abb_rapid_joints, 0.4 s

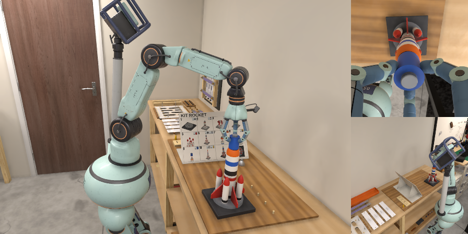R joints 36 14 87 4 71 83, 415 -283 1195, 5 -2 -100, -49 -87 -1, 34, tips 0 -26 145, 21 13 145, -21 12 145. Torso joints 310. Base. Camera -27 -1071 1595, 22 91 -34, 97 -23 2
MoveAbsJ [35.7,14.3,87.0,4.0,71.4,82.5], vmax, fine, tool0;
g_MoveTo 33.8;
Set_thumb [0.0,-25.9,144.9];
Set_index [21.0,12.6,144.8];
Set_middle [-21.0,12.3,145.0];
Set_torso [310.0];
Set_base [0.0,0.0,0.0];

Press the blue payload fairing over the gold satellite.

MoveAbsJ [35.7,14.8,87.7,4.1,70.2,82.5], vmax, fine, tool0;
g_MoveTo 19.0;
Set_thumb [0.0,1.4,129.7];
Set_index [-13.0,-7.6,120.6];
Set_middle [12.5,-7.6,120.5];
Set_base [0.0,0.1,0.0];
